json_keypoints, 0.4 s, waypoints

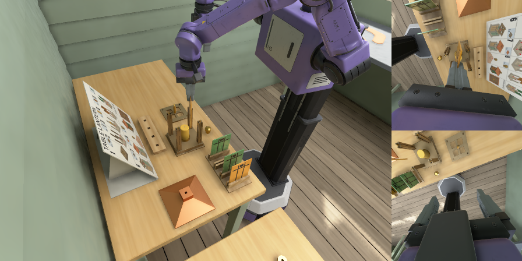R 395 -155 389, 0 0 -100, 0 -100 0, 94. L 517 74 308, 0 0 -100, 97 -23 0, 2. Base. Camera 708 697 806, -23 -66 -72, -95 31 2
{"right": {"points": [394.7, -155.1, 509.1, 394.9, -98.2, 389.1, 394.8, -212.2, 389.2]}, "left": {"points": [516.8, 73.7, 428.4, 527.2, 71.6, 308.4, 505.8, 76.6, 308.5]}, "base": [0.0, 0.0, 0.000]}

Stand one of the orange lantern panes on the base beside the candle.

{"right": {"points": [394.8, -154.9, 509.1, 395.0, -97.9, 389.1, 394.9, -211.9, 389.1]}, "left": {"points": [571.3, 21.3, 407.6, 581.4, 22.8, 287.6, 561.6, 20.0, 287.6]}, "base": [-0.2, 0.0, 0.000]}
